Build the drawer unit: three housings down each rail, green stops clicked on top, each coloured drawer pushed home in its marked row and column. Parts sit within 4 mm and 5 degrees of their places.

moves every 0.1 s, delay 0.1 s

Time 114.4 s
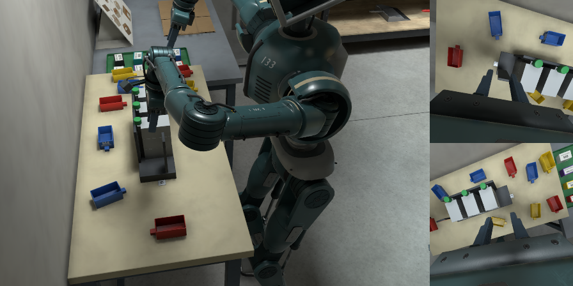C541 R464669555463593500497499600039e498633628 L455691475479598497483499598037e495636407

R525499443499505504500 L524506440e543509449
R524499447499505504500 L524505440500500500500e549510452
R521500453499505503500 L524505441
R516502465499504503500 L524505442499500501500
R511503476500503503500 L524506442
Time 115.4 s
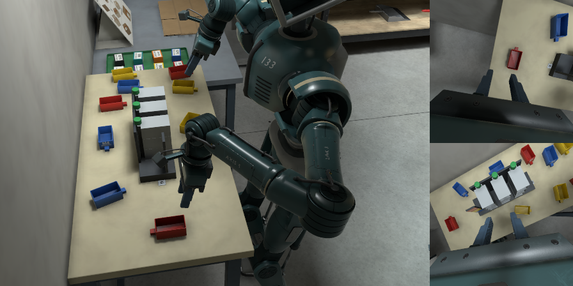C541 R477671526455589504509500600039e480611595 L479697414475597496483500599037e554651373

L510506475
L505505488499500501500
L501504496
hold
hold
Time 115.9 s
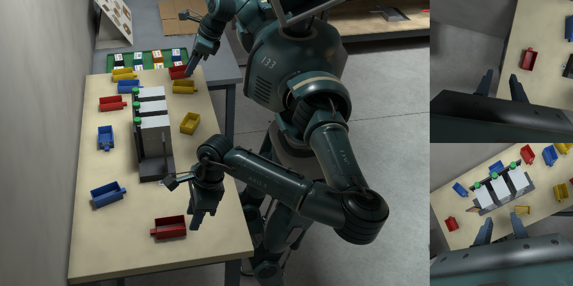C541 R477671526455589504508500600039e480611595 L482700407474597496483500599037e562653373

hold
B499499500
B498496500
B496491500
B493486500
B491481500
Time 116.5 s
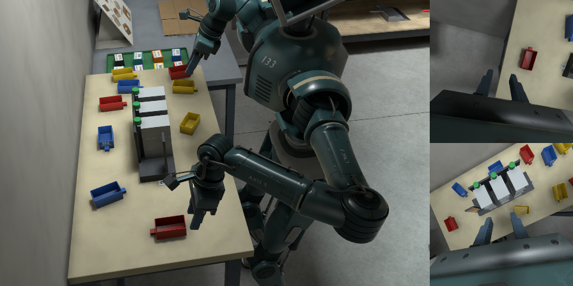C541 R477671528455589504508500600039e481611599 L483700409474597496483500599037e563653377

B489476500
B488472500
L500500501 B486470500
B485468500
B484465500
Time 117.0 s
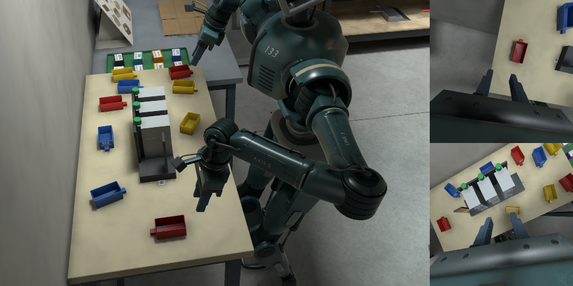C541 R482671545455589504508500600039e485611615 L487700426474597495483500599037e567653393

B484464500
R500500501 B483463500
B483463500
B483462500
B484464499
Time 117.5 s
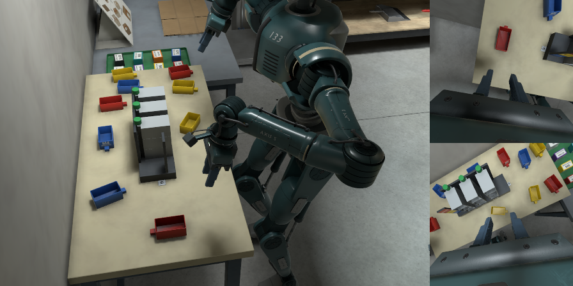C541 R488671567455589504508500600039e491611636 L493700448474597495483500599037e572653414

B484466499
B485468500
B487471500
B488474500
B490479500
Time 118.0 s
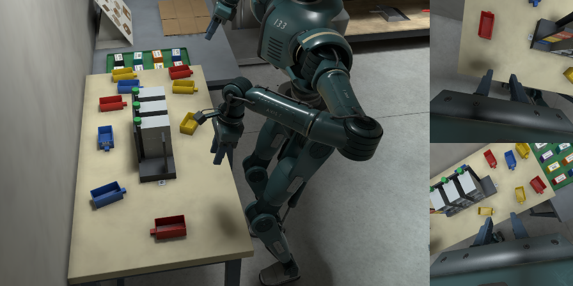C541 R492671584455589504509500600039e495611654 L497700464474597495483500599037e577653432

B492483500
B494487500
B497492500
hold
hold
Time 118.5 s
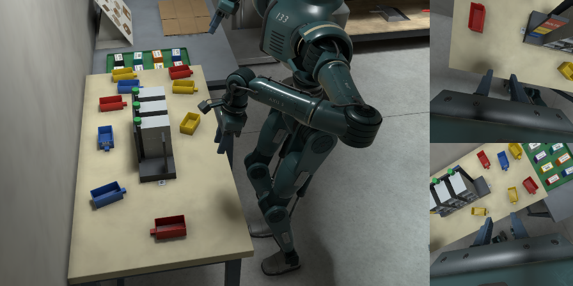C541 R494671591455589504509500600039e497611660 L499700472474597495483500599037e578653438

hold
hold
hold
hold
hold
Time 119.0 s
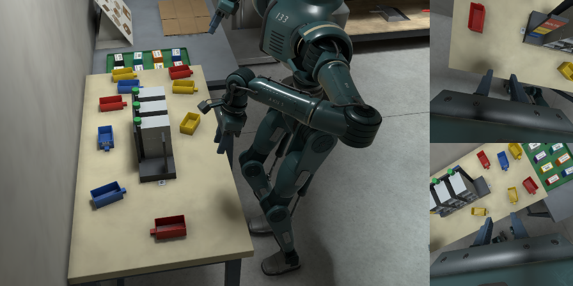C541 R494671591455589504509500600039e497611660 L499700472474597495483500599037e578653438

R500495500
R499493499
R495505493
R491522487
R488539483
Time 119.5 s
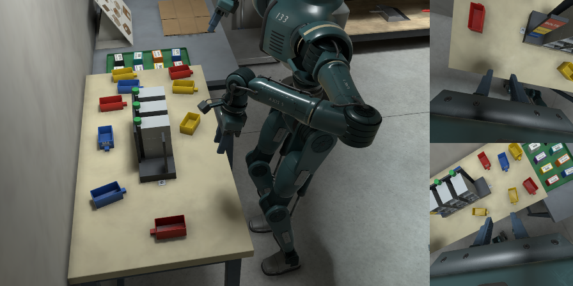C541 R492673588455589504509500600039e495612657 L499700472474597495483500599037e578653438

R488550481
R491556482
R495557483e478524465
R501557483e480526462
R506558484e482531460
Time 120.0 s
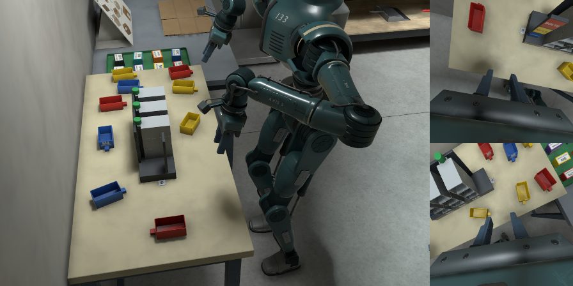C541 R488699580455589504509500600039e482624639 L499700472474597495483500599037e578653438

R512557485e485536459
R515554487e489538460
R516551488e492538464
R515545490e497536468
R511535493
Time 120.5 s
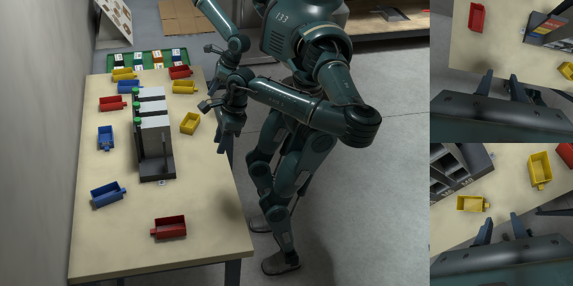C541 R495730572455589504509500600039e477644618 L499700472474597495483500599037e578653438

R507526496500499500500
R503515498
R501507499
hold
hold
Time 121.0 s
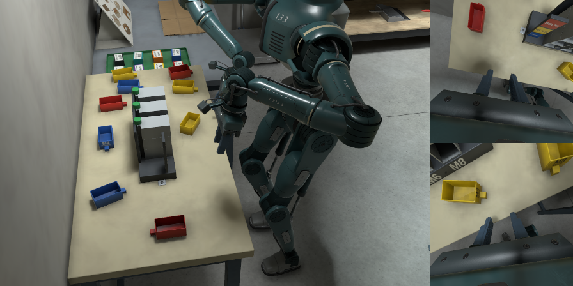C541 R497738571455589504508500600039e477650614 L499700472474597495483500599037e578653438

hold
B500498500
B499492500
B498484500
B498476499
B498471499
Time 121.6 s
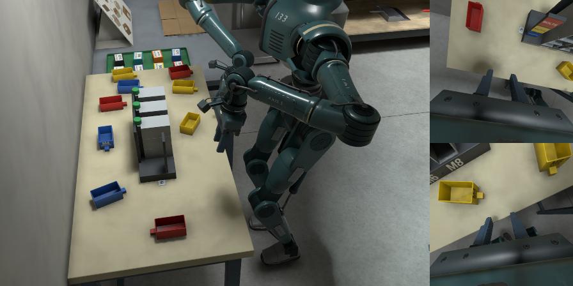C541 R496738575455589504508500600039e476650621 L499700476474597496483500599037e578653444

B497470499
B497473500
B498478500
B499485500
hold
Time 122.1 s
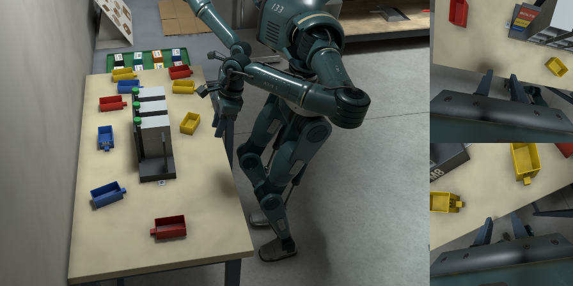C541 R495738590455589504508500600039e475650634 L497700491474597495483500599037e576653457

hold
hold
hold
hold
hold
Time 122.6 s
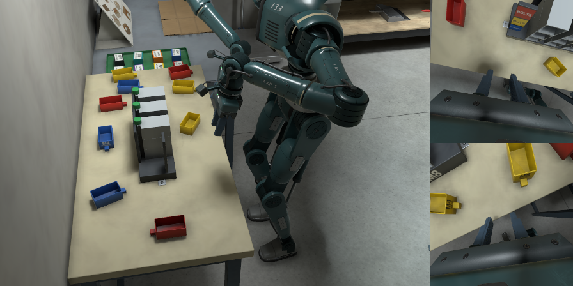C541 R495738590455589504508500600039e475650634 L497700491474597495483500599037e576653457

hold
R500495500
R498489502
R490482513500500501500
R481480525500500502500
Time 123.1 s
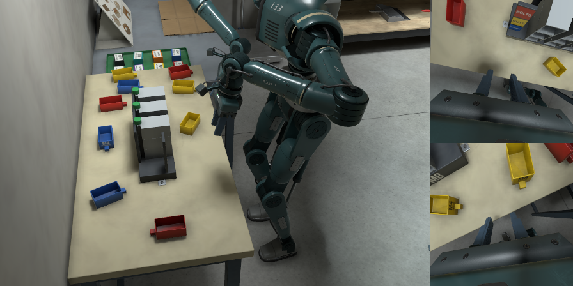C541 R493734592454589504508500600039e475647638 L497700491474597496483500599037e576653457

R474486535500500503500e500478544
R472496537500500503500e502491548
R478506529501500503500e501509541
R487512519e501516526
R494511509e500512512
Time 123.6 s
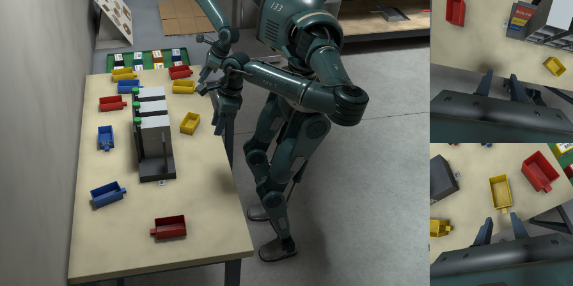C541 R482733608450587504508500600039e475645659 L497700491474597495483500599037e576654457

R498506502e500511505
R500503500
hold
hold
hold
R499504499500501500500
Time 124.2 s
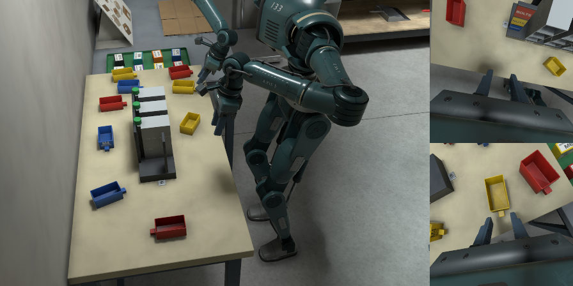C541 R481735609450587504508500600039e475648661 L497700491474597495483500599037e576653457

R498509498
R498515498
R497517499
R496518500e499518502
R495516501e502521506
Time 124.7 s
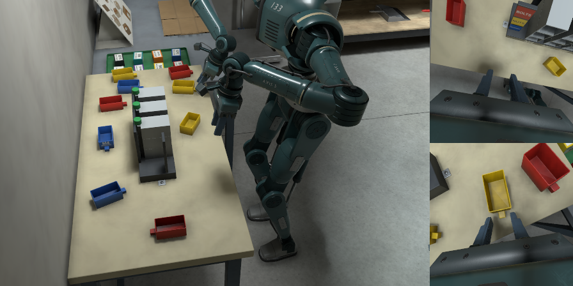C541 R480742608450587505509499600039e475654660 L497700491474597496483500599037e576654457

R495512501e502516506
R496508500
hold
R500501500
R500500500499500500468
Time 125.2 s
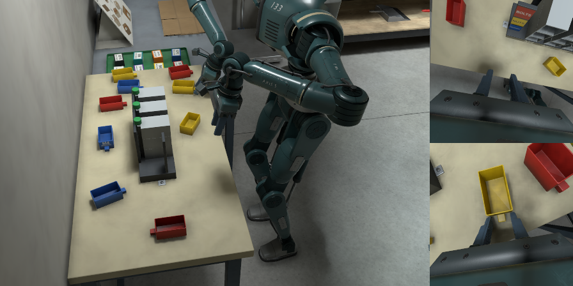C541 R478746608450587505509499600039e475659661 L497700491474597496483500599037e576653457

hold
hold
hold
hold
hold
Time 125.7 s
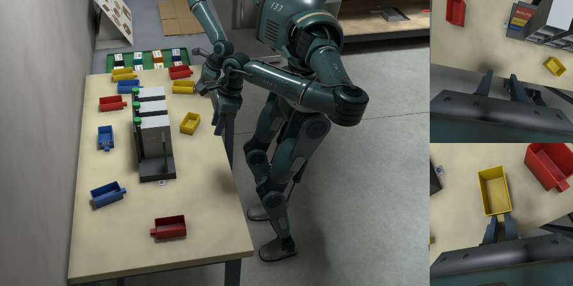C541 R478746608450587504509500600015e475659662 L497700491474597495483500599037e576653457

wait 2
R500496500
R500490499
R501477493500500501500
R502467485501499502500
R504468469501496503500e496483473
R507476456500493503500e497488458
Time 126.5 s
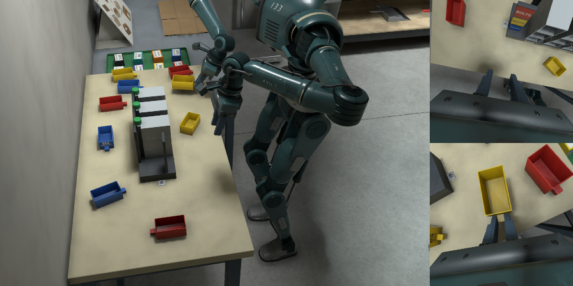C541 R479734601448586503506500600015e475652657 L497700491474597495483500599037e576653457

R507482448500492504500e499493450
R508485446500491505500e502496449
R507487446500491506500
R507489446499491505500
R506490450499492504500
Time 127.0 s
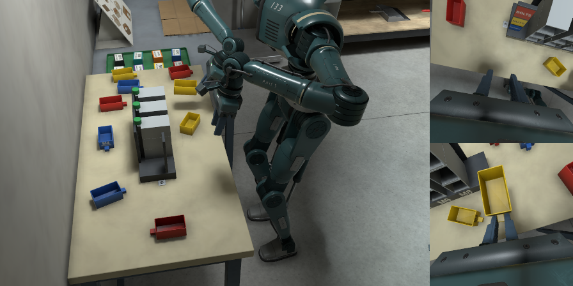C541 R483726573441581495491499600015e476650631 L497700491474597495483500599037e576653457

R504491456499493504500
R501494467
R497498478499498501500e505497486
R496500489e503497493
R496500496e501499498
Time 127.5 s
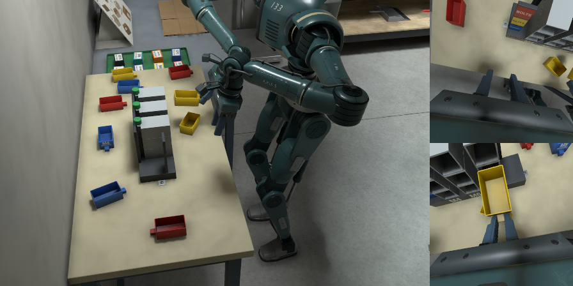C541 R483723557439578490484500599015e479650620 L497700491474597495483500599037e576653457

hold
hold
hold
R497508501500499500500
R494514501500498499500
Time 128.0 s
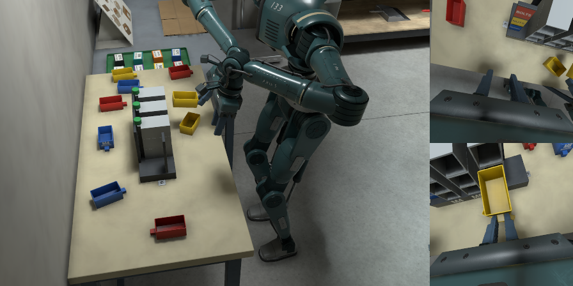C541 R482725557439578490483500599015e479651620 L497700491474597495483500599037e576653457

R493514500
R494510499
R493505499
R492501499
R491499499
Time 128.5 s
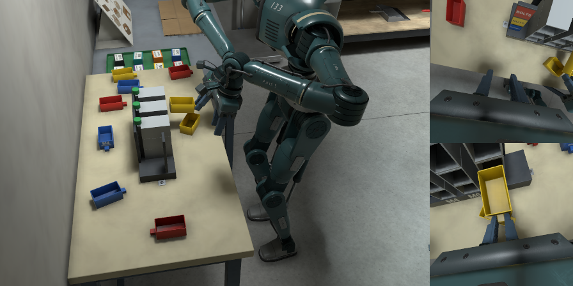C541 R478729556440579489482500598015e479653621 L497700491474597495483500599037e576653457

R492498499
R494500499
R496501499
R498502500500500498500
R499502500501500497500
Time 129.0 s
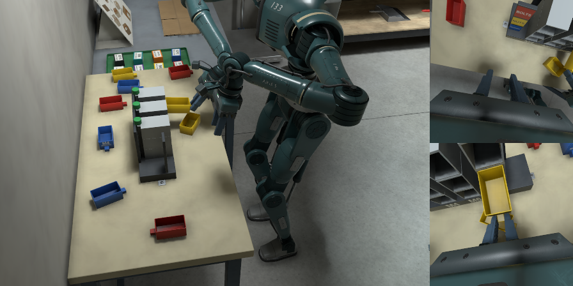C541 R475729556440580489482500598015e478653623 L497700491474597495483500599037e576653457

R499500500501500497500
R499499499501500497500
R496498499501500496500
R495498499
R496499499500500498500
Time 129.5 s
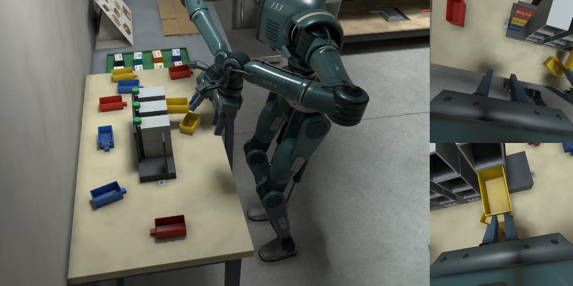C541 R474728556444583490482500598015e478653624 L497700491474597495483500599037e576653457

hold
R499500500
hold
R499500500
R497498499500500498500
R492496498500500496500
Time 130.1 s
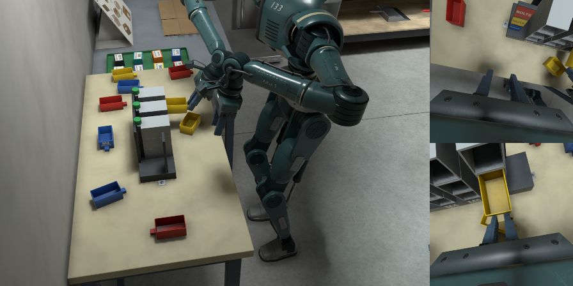C541 R473728556446584490482500598015e477652625 L497700491474597495483500599037e576653457

R484496497501500495500
R477497496501500496500
R472498495
R471499495
R475500496
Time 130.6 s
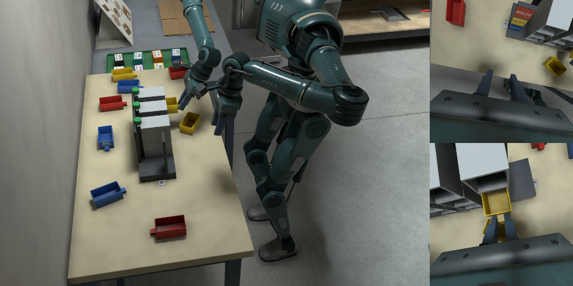C541 R461727553451587491482500598015e477652627 L497700491474597495483500599037e576653457

R481500497
R488500497
R493500498500500500516
hold
R498500500
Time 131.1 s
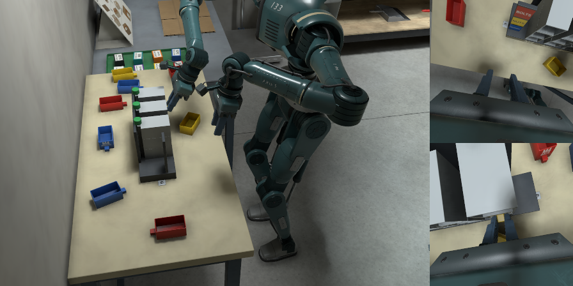C541 R455727552451587491482500598021e477653627 L497700491474597495483500599037e576653457

hold
hold
hold
R500499500e500497500
R504498501e500495499 L500499500e500501500
R514496503e500494501 L500495500
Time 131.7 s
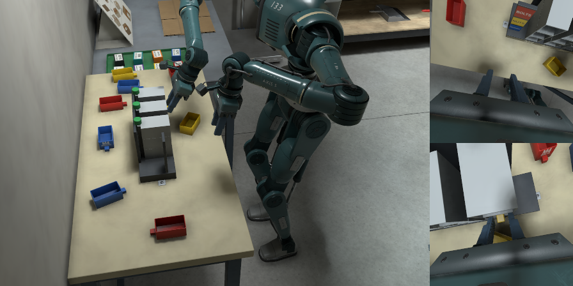C541 R456726553450586491483500598029e477652627 L497700491475597496483500599037e576653457

R522493507500500500508e499494505 L499492503500500500534
R516490520e497488515 L495494518500498501500
R499492535500501500500e494489532 L490503536500494501500
R481495545500502500500e494490542 L484514548499487502500
R470497549500502500500 L483522553498479503500
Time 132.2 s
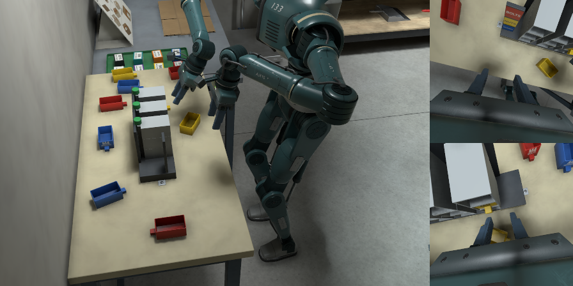C541 R458722566450586492484500599038e475647639 L493700504473596492474500597064e563651458

R466498549500503500500 L484527554498474504500
R465498549500504500500 L484528553498471505500e418499529
R464499549501504500500 L484529553498469505500e417504542
R464501548501503500500 L484529552497470505500
R464505547500503500500 L485530552497470504500
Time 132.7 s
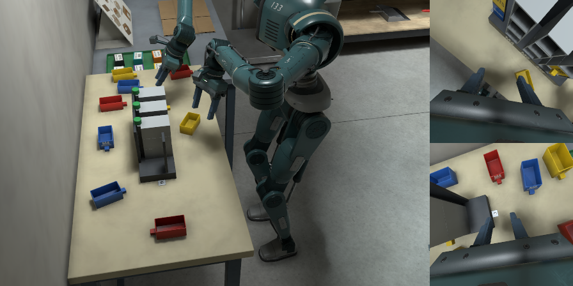C541 R440722592450587495490500599038e476645663 L485715532475593474429501571071e520653476

R465509546500503500500 L486530552497471504500
R471515540500503500500e507507525 L488528548497475503500
R476521533500503501500e505510517 L490527543497479502500
R486523520e501511505 L493523529498487501500
R494522509500501500500 L495520518500494501500
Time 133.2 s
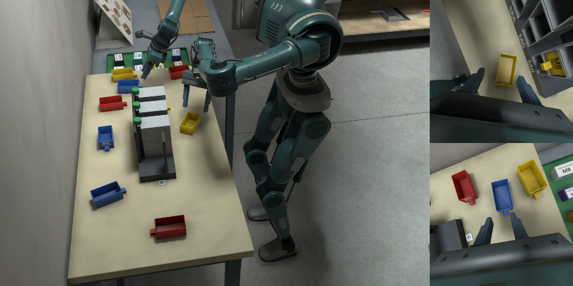C541 R425731611450586497494500600038e479650675 L479730556486591460406501535071e500665505

R498514502 L498513507
R500507500 L500507502
R500502499 L500502500500500500500
hold
hold
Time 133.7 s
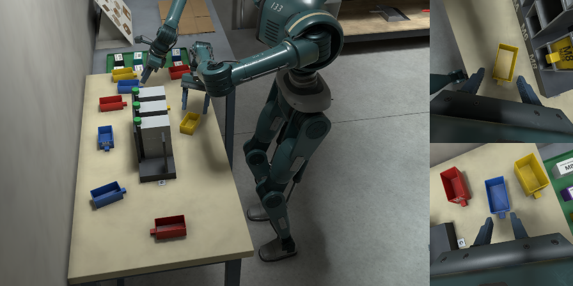C541 R425735612450587497495500600038e479652674 L478734558486591460406500533071e500668508

L500500500
L500501500
L498505500
L496509499
L496513499
L497517500e500505503
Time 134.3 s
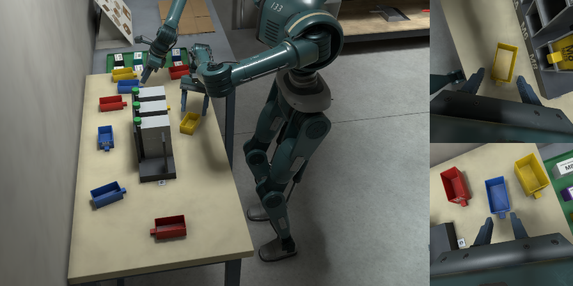C541 R425735612450587497495500600038e479652674 L477737557486591460406500533071e500669508

L499518500
L500517500
L500512500
L500508500
hold
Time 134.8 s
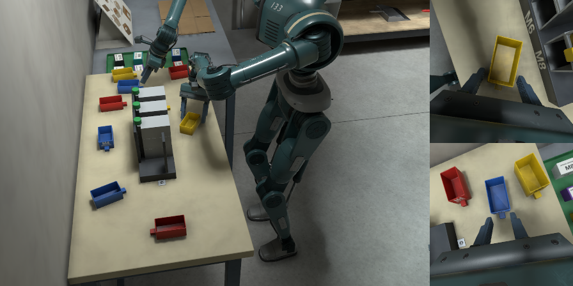C541 R425735612450587497495500600038e479652674 L476745557486591460406501533071e500673510

hold
L500500500500501500470
hold
hold
hold
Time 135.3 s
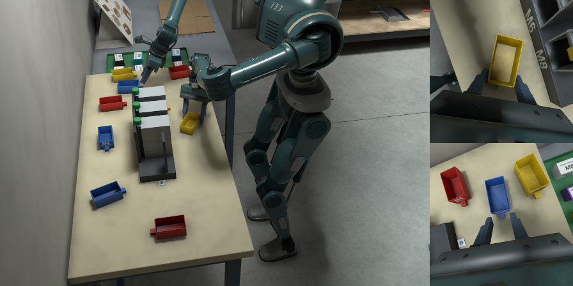C541 R425735612450587497495500600038e479652674 L476745557486591460406501534049e500673510

hold
hold
hold
L500500500500500500490
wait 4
L500495500
L500488499
L502475492500502501500
L505465481499507501500
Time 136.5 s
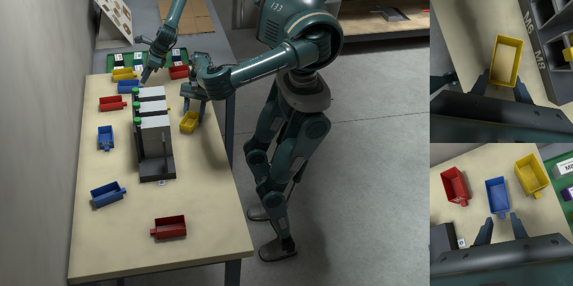C541 R425735612450587497495500600038e479652674 L476742557486591460406500535048e500670507

L509466465498516501500
L511472452497526501500
L513480445496532502500
L514483444496536503500
L513486450497537503500
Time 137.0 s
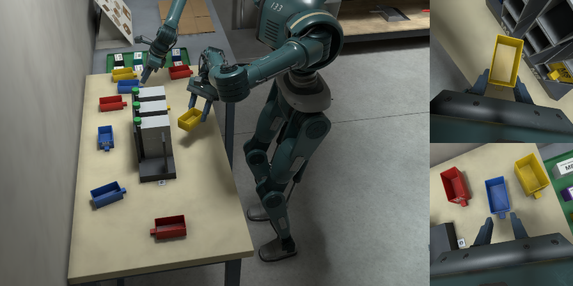C541 R425735612450587497495500600038e479652674 L482727534466588467429499570048e517656479

L510488457498536503500
L505491468498531504500
L500495478498525504500
L497499489499516502500
L496501496500508500500
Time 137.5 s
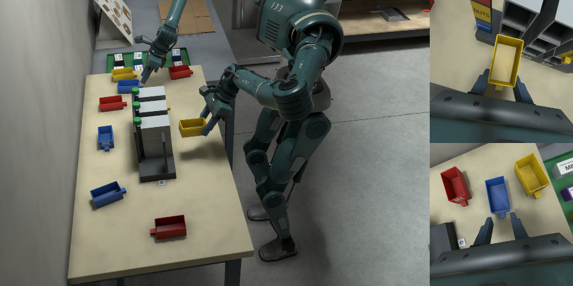C541 R425735612450586497495500600038e479652674 L484722516446584489479499598048e549652460

L497501499500503500500
hold
hold
L500500500500500500500
L499501499
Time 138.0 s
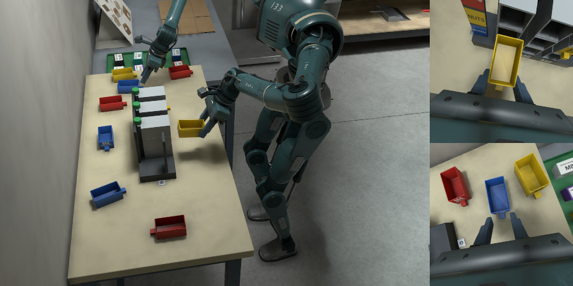C541 R425735612450587497495500600038e479652674 L483722516446584491482499598048e550652460

L497506497499501500500
L495512495498502501500
L494513496e494500502
L494510498e493500502
L492504499
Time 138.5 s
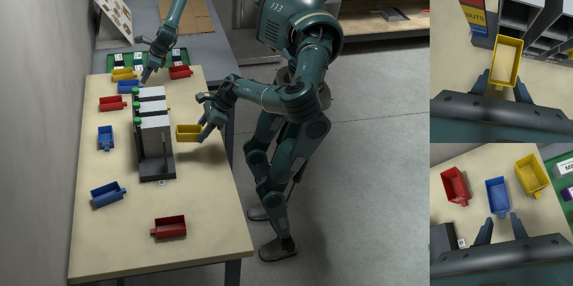C541 R425735612450587497495500600038e479652674 L481727514445583491484501599048e548653461

L492501499
L491499498
L492499499
L494500500
L497501500
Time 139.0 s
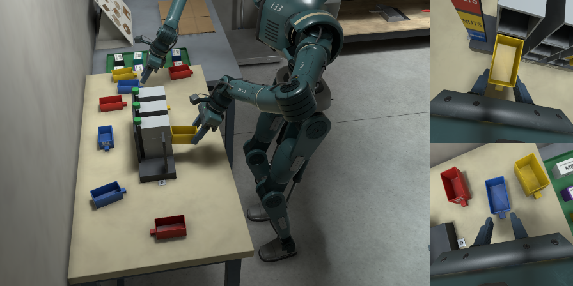C541 R425735612450587497495500600038e479652674 L477727514445583491484501599048e545653461

L498502499500500498500
L499502499501500497500
L498501500501500496500
L498500500500500497500
L496499499500500497500
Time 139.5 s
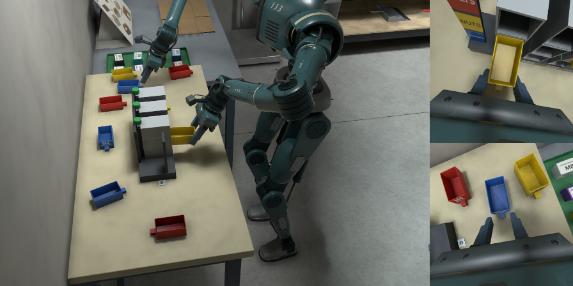C541 R425735612450586497495500600038e479652674 L476727514449586491484501599048e544652462

L495498499500500497500
L496499499
hold
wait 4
L500501499
hold
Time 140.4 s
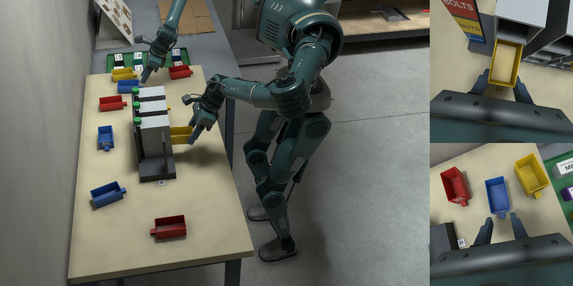C541 R425735612450587497495500600038e479652674 L474727514451587491484501599048e543651462

hold
R501505500 L497500498500500497500
R501510500 L492498498501500495500
R500515499 L485498497501500495500
R499517499 L480498496501500496500
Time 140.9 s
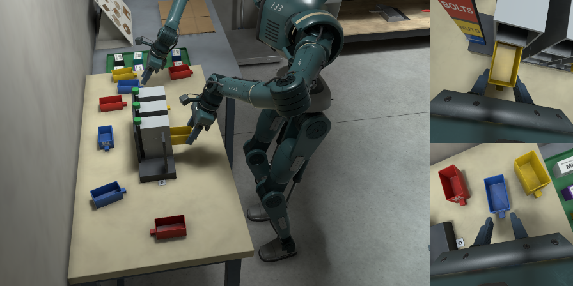C541 R425738612450587497495500600038e478655673 L471726513455589493485501599048e541649463

R497518499 L481500496
R495517500 L484500497
R495512500 L491501498
R496507500 L495501499
R498504499 L498501499
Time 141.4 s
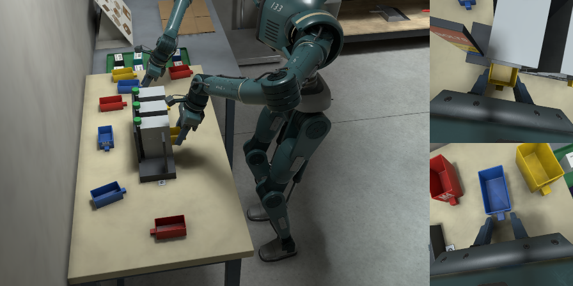C541 R423746611450587497495500600038e478659671 L464726512457590493485500599048e537649465

hold
R500500500
R500500500500500500469 L500501500500500499513
hold
hold
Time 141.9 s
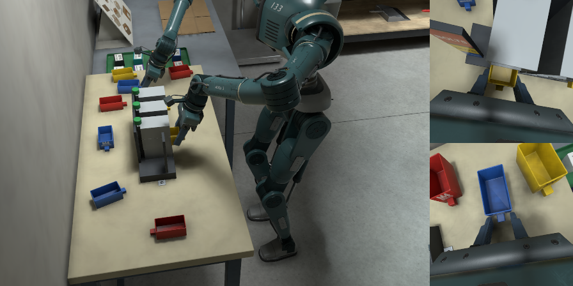C541 R423746611450586497495500600032e478660671 L464726511458590493485500599058e536649465

hold
hold
hold
hold
L504499501500499501500
